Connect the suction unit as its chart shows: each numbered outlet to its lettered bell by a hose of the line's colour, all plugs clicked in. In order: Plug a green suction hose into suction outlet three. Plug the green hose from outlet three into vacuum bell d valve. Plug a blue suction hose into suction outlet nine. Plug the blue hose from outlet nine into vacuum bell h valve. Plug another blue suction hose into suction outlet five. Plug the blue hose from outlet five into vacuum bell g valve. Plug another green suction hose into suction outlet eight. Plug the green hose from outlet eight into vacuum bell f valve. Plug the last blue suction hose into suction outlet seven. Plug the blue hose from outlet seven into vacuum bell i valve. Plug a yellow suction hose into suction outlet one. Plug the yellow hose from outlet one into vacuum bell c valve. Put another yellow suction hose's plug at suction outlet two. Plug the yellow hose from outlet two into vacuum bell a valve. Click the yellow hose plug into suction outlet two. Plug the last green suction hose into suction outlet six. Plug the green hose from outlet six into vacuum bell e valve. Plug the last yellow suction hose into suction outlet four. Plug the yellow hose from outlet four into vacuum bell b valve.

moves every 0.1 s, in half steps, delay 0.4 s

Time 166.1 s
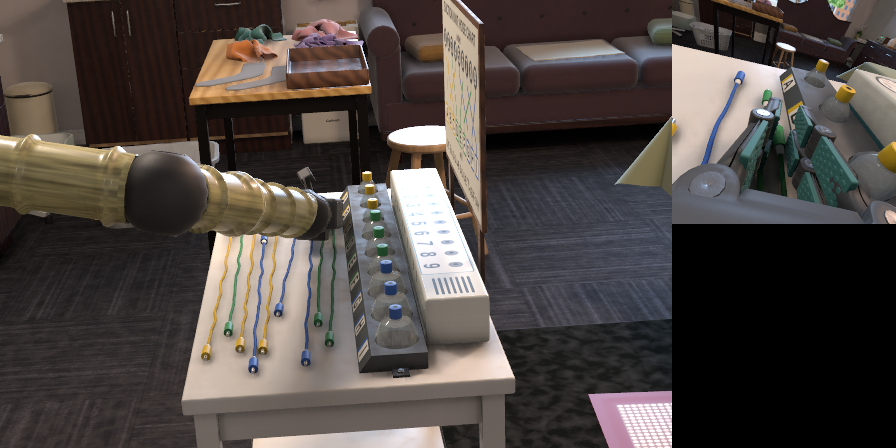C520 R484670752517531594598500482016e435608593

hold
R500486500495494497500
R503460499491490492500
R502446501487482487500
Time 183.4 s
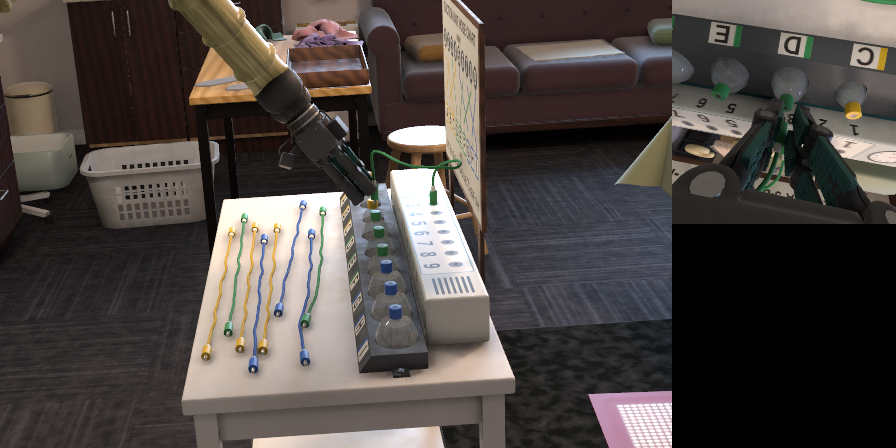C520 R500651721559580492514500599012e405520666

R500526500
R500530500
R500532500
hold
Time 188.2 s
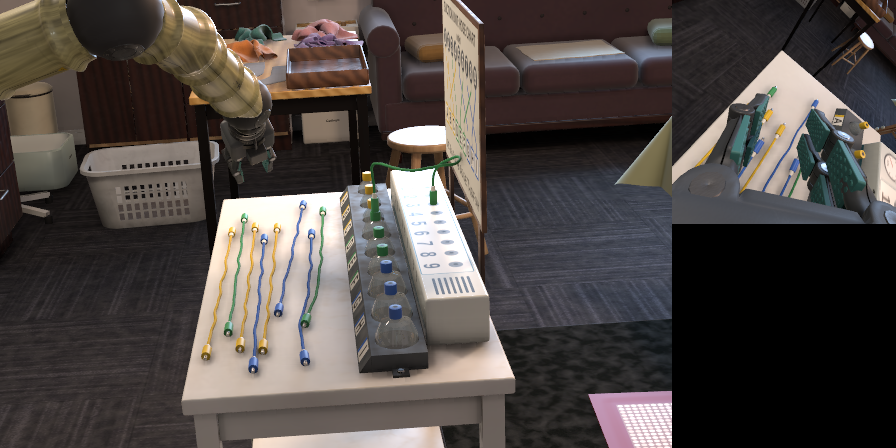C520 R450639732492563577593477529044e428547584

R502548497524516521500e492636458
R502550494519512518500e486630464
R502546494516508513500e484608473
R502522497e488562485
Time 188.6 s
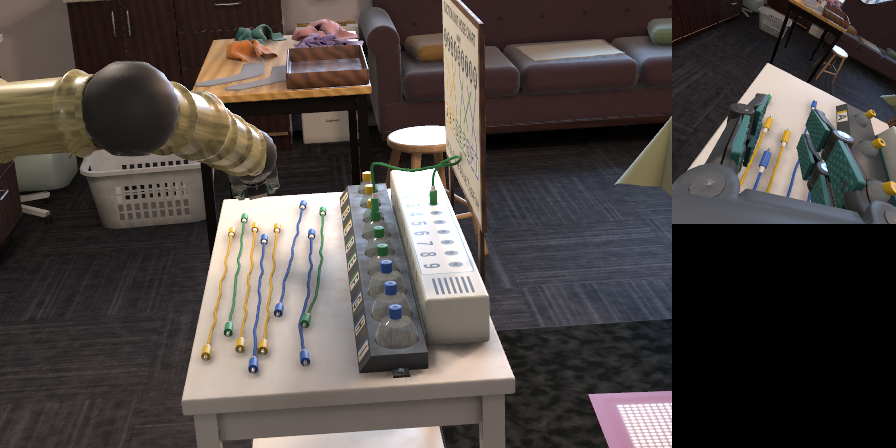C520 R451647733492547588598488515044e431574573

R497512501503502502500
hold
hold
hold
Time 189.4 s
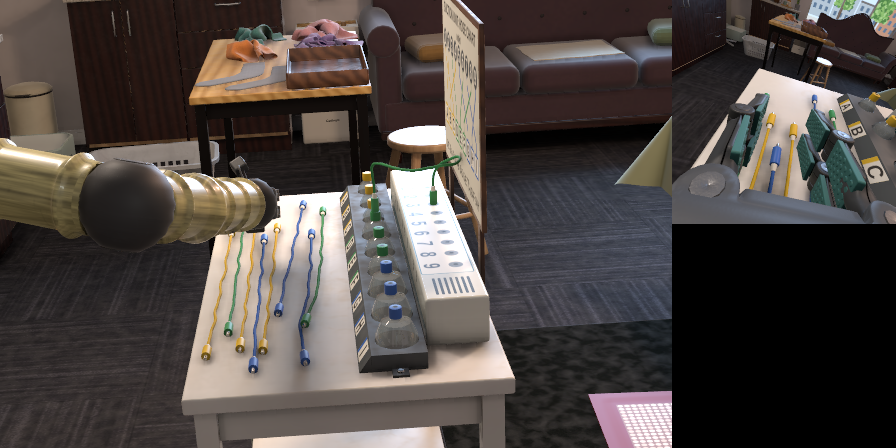C520 R451658732495532595600500505044e428602565

R506528492500502500477
R511552483
R508554484
R504542493
R500532500498500499500
R498522503
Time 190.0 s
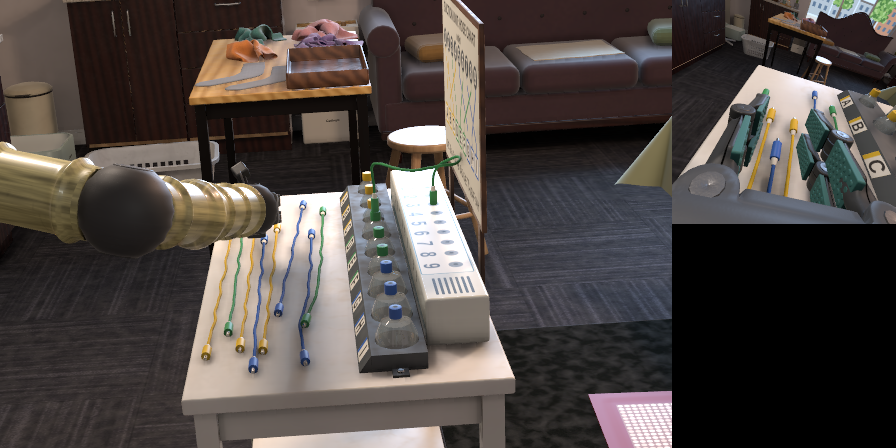C520 R452662730496532595600500504035e428604565

R497510508
R499510516
R499510526
R498510532
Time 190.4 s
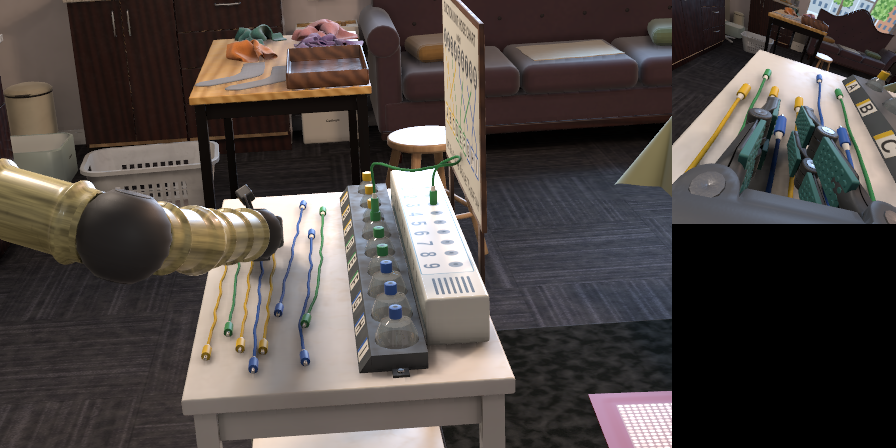C520 R453670729496532595600500504021e426612564

R496514524
R498516513500502500479
R498516506
hold
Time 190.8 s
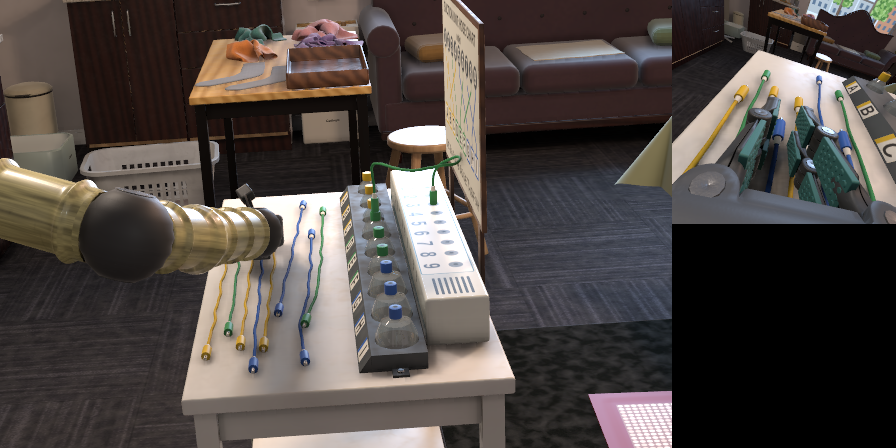C520 R453670732496532595600500504020e427612566

hold
hold
hold
hold
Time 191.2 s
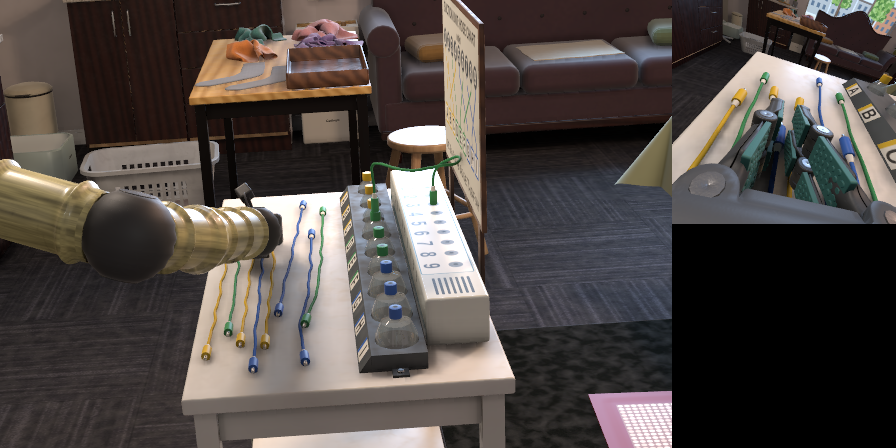C520 R453670733497531595600500503013e427613568

R498512506497500501510
R498508506497500501506
hold
hold
R498512506
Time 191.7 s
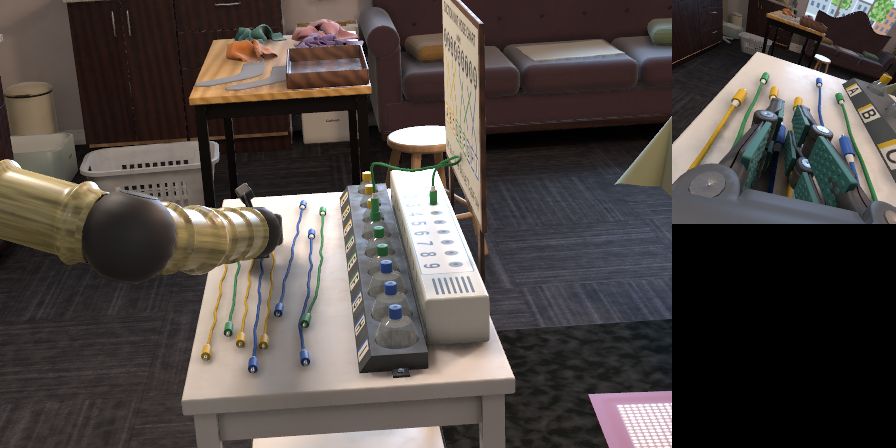C520 R453670733497531595600500503012e427613568

R498516506500500500481
hold
hold
R499516504
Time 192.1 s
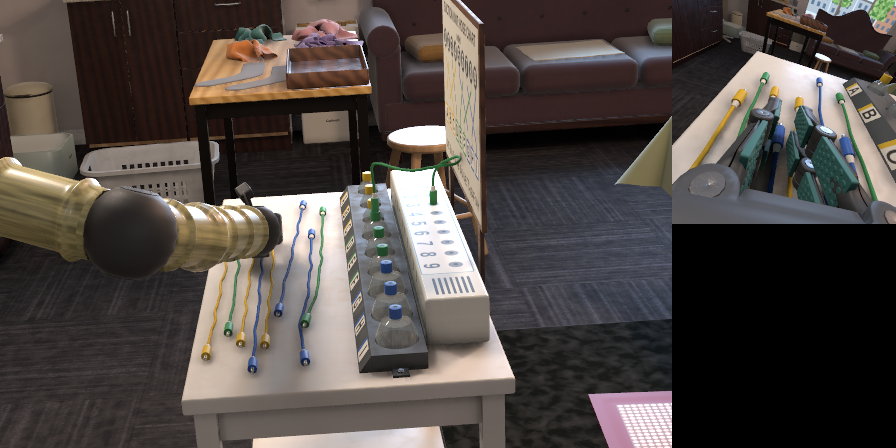C520 R453670733497532595600500503018e428612568

hold
hold
R505482496492496497500
R511450488488492492500e516410501
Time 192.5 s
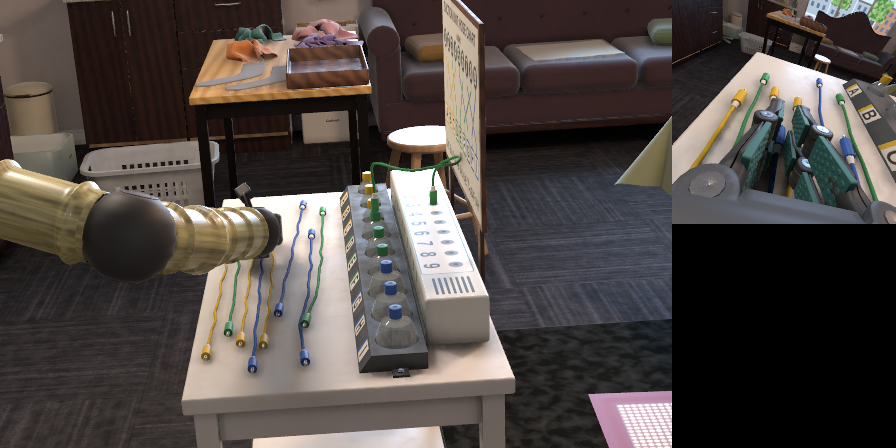C520 R453670734497531595600499503012e427613568

R514428486486488488500e517386507
R511428483483486486500e514376512
R513430480479484484500e509368518
R518432473476482482500e502368516
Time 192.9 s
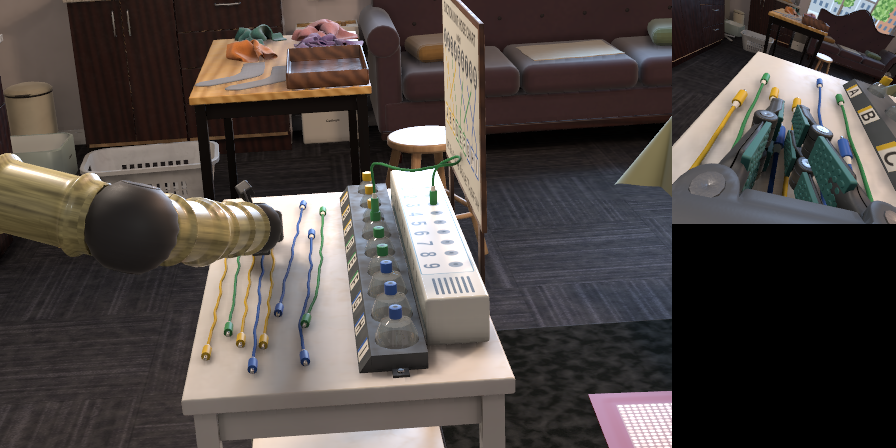C520 R454667733496533594600498505012e428610568

R522430467474480481500e494370513
R528430458474480481500
R531436453473480479500
R535446447473478479500
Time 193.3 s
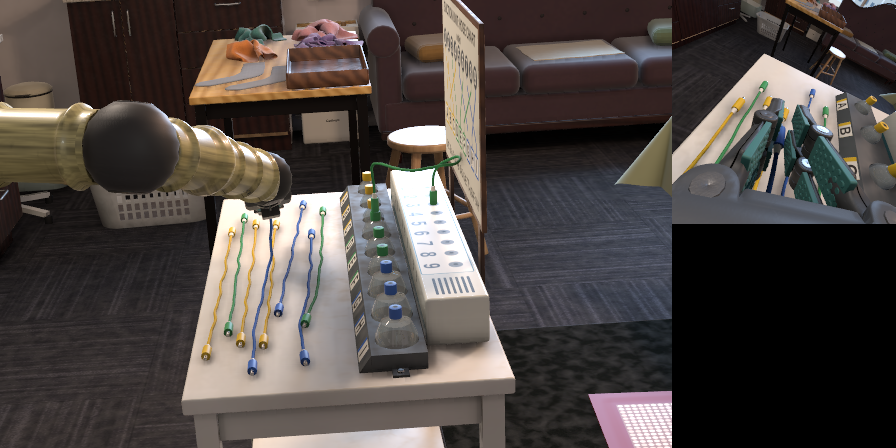C520 R456653729491546588598488516012e430586569

R540454440474478478500
R542464434474478478500e481436499
R543472432473480479500e483446501
R543480432473480479500e484454502
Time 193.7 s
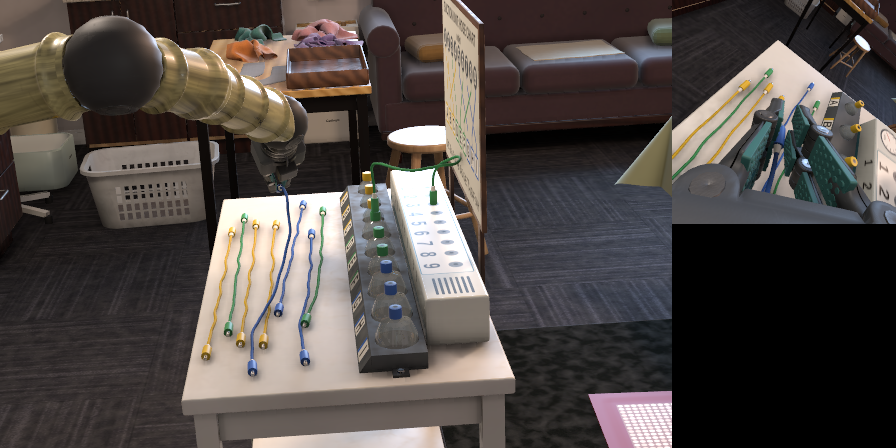C520 R463639719487563577592478533012e428561571

R544486431472478477500e485458504
R544490431472478477500e487462506
R547492430473480479500e488464507
R550494432473480479500e491468511
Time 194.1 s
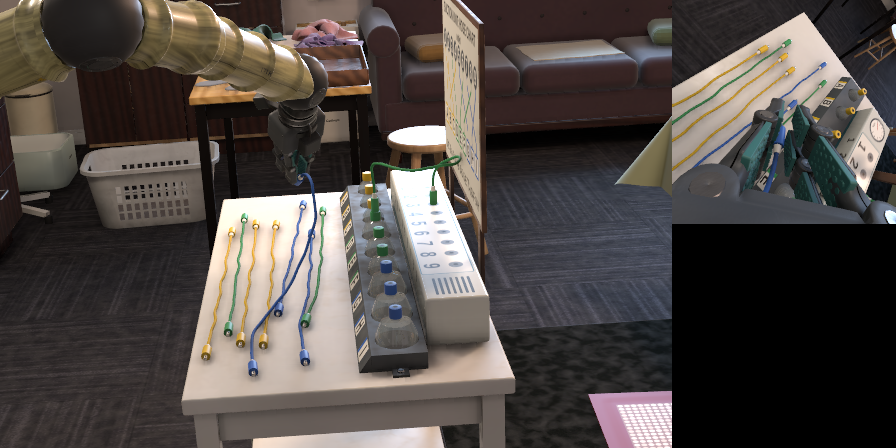C520 R472632704487578562581473551012e424547570

R550494435472478477500e491470511
R552496436472478477500e493474514
R557496437474480478500e494476516
R560500439474480478500e497480519
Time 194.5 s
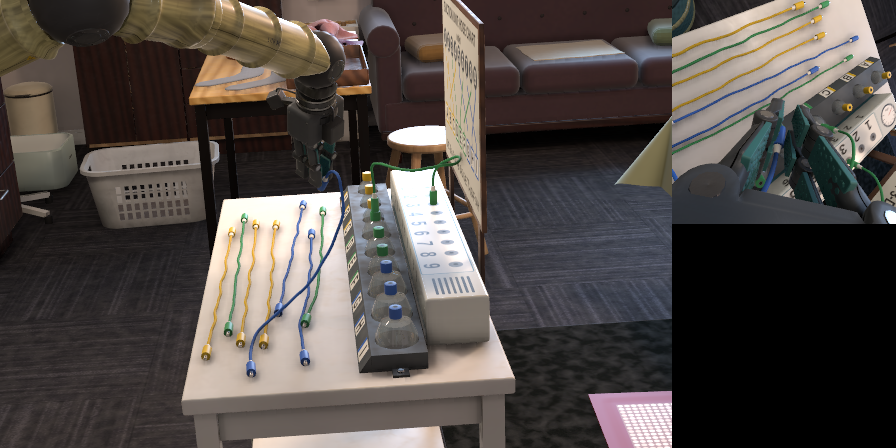C520 R482630689493589544567472568012e421539570

R563500441472478477500e499482523
R565502445472478477500e502486526
R568502449474480478500e503486528
R570506453474480478500e505490532
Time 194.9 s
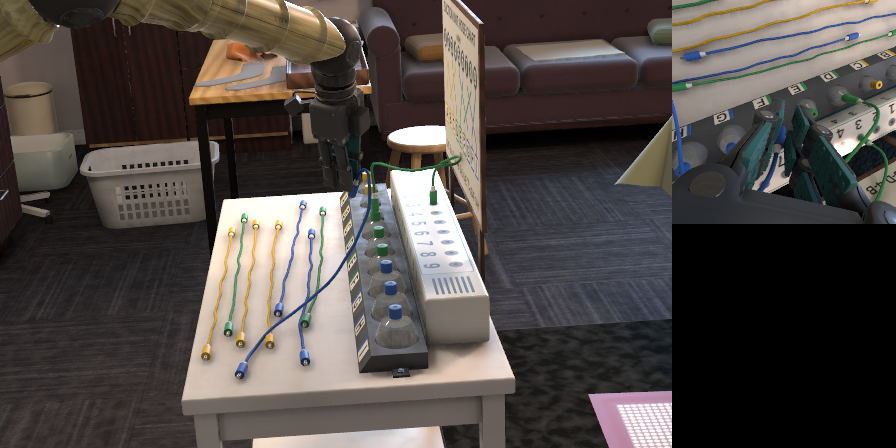C520 R494630675502596526551476582012e420534572

R572508454472480477500e508496532
R574512453472480477500
R572516457476480479500
R559526465486488486500
